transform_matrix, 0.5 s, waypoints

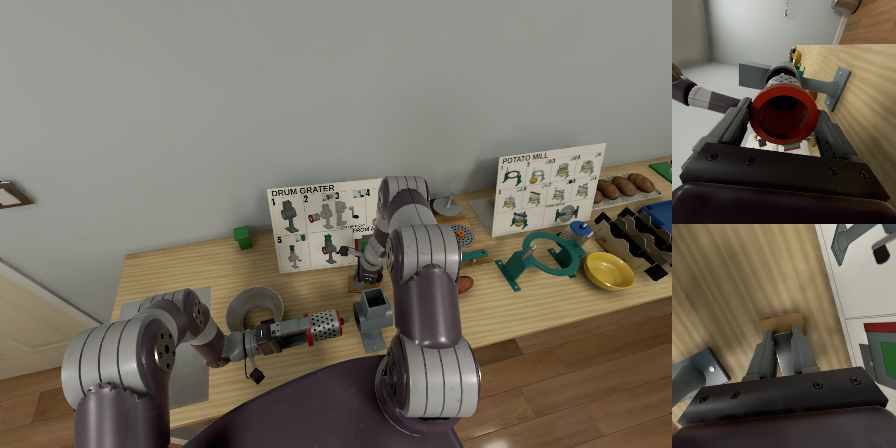R 440 -284 29, 11 24 -97, 90 -43 -1, 23. L 305 -70 147, -16 -99 0, -1 0 -100, 83. Base. Camera 14 -31 934, 58 -24 -78, -38 -92 0
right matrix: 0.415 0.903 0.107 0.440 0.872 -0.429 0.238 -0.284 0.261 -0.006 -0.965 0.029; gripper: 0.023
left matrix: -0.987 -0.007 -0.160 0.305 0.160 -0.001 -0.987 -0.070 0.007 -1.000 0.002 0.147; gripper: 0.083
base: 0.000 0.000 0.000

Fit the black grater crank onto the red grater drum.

right matrix: 0.415 0.903 0.107 0.439 0.871 -0.429 0.239 -0.284 0.261 -0.006 -0.965 0.051; gripper: 0.000
left matrix: -0.987 -0.005 -0.160 0.298 0.160 0.007 -0.987 -0.099 0.006 -1.000 -0.006 0.148; gripper: 0.073
